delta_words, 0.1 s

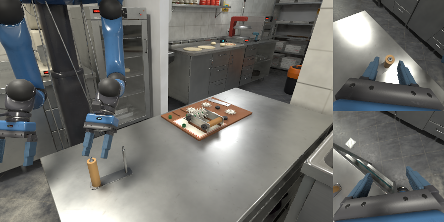R -480 413 470, -5 85 -53, -100 0 9, 94. L -223 395 484, -12 73 -68, -98 0 18, 52. Base. Camera 509, 0 45 89, 100 -1 0

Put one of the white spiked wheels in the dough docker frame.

R up 1 away 1 L right 20 up 25 away 38 tipaway 2 ccw 4 tipleft 1 open 1 B500500500
